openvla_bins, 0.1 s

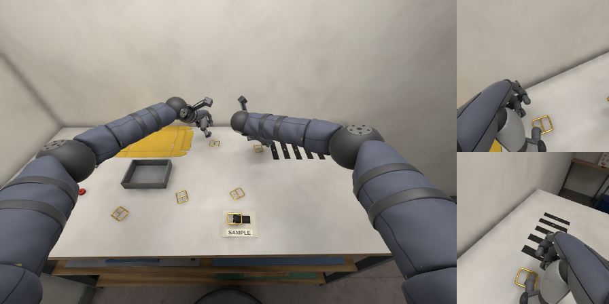R 137 -56 767, -4 32 94, 99 -9 7, 27, tips 16 18 106, 16 76 107, 6 43 74, -10 40 66, -21 39 60. L -72 -92 769, 39 66 64, -6 71 -70, 27, tips 16 -18 106, 16 -76 108, 6 -44 74, -10 -40 66, -21 -39 59. Base. Head 0 46. Camera 573, 0 -69 -72

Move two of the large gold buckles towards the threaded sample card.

128 128 128 128 128 128 72 128 128 128 128 128 128 128 128 128 128 128 128 128 128 128 130 131 133 128 129 127 73 128 128 128 128 128 128 128 128 128 128 128 128 128 128 128 128 128 128 128 128
